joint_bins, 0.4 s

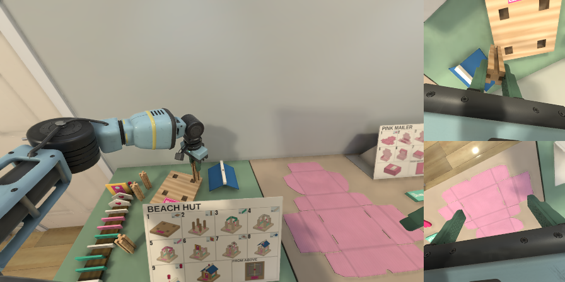R joints 11 80 27 122 92 -112 30, 324 -468 333, 1 -1 -100, 1 100 -1, 110. L joints 109 19 -105 72 95 -76 16, 571 116 190, 0 0 -100, 60 80 0, 25. Torso joints 471. Base. Head 5 38. Camera 156 8 663, 79 7 -62, 9 -100 0

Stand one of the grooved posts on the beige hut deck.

128 128 129 128 128 127 128 255 119 120 125 83 134 132 146 0 128 128 128 128 128 128
